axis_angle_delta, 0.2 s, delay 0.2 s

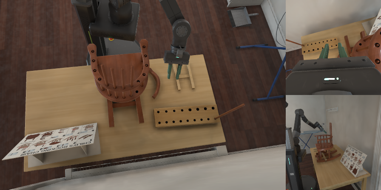R 394 -476 402, 5 -66 -75, -100 -8 0, 30. Base. Camera 231 -891 1303, 3 32 -95, 99 12 7

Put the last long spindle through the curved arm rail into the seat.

position: 9.0 -1.0 -4.9; rotation: 0.04 -0.02 1.00 8.8
base: 0.0 0.0 0.0
